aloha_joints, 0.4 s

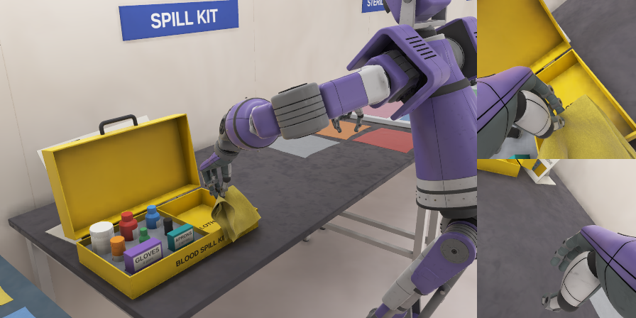R joints 80 83 -79 134 60 -45 25, 378 -219 173, 1 0 -100, 82 57 1, 44, tips 15 17 124, 24 76 125, 6 76 125, -10 40 66. L joints 60 88 -63 112 62 -44 35, 417 399 126, -12 0 -99, -99 0 12, 0, tips 15 -44 122, 23 -57 125, 5 -55 124, -10 -43 56. Torso joints 484. Base. Camera -406 1194 649, 64 -68 -35, -74 -68 -4
[1.050, 1.529, -1.098, 1.951, 1.076, -0.774, 0.617, 0.00, 0.015, -0.044, 0.122, 0.023, -0.057, 0.125, 0.005, -0.055, 0.124, -0.010, -0.043, 0.056, 1.392, 1.448, -1.377, 2.346, 1.039, -0.779, 0.436, 0.46, 0.015, 0.017, 0.124, 0.024, 0.076, 0.125, 0.006, 0.076, 0.125, -0.010, 0.040, 0.066, 0.484, 0.000, 0.000, 0.000]

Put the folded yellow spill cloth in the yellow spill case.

[1.098, 1.341, -1.074, 1.743, 1.137, -0.906, 0.479, 0.00, 0.019, -0.067, 0.111, 0.021, -0.045, 0.119, 0.005, -0.043, 0.118, -0.010, -0.043, 0.056, 1.391, 1.447, -1.377, 2.346, 1.040, -0.779, 0.435, 0.46, 0.015, 0.017, 0.124, 0.024, 0.076, 0.125, 0.006, 0.076, 0.125, -0.010, 0.040, 0.066, 0.484, 0.000, 0.000, 0.000]
